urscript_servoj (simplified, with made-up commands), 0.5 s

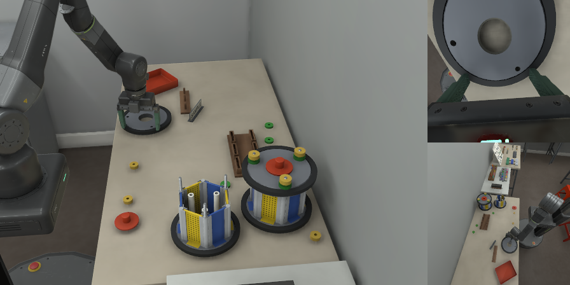R joints -54 50 97 0 33 156, 375 328 28, 0 1 -100, 98 -21 0, 109. Torso joints 445. Base. Camera 545 -994 903, 5 81 -59, 100 -7 -2
servoj([-0.9453, 0.8701, 1.6974, 0.0070, 0.5682, 2.7210])
rq_move(2)
set_torso([0.445])
set_base([0.000, 0.000, 0.0000])

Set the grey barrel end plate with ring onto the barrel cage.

servoj([-0.9125, 0.8881, 1.5253, 0.0077, 0.7329, 2.6879])
rq_move(68)
set_base([0.000, 0.000, -0.0005])
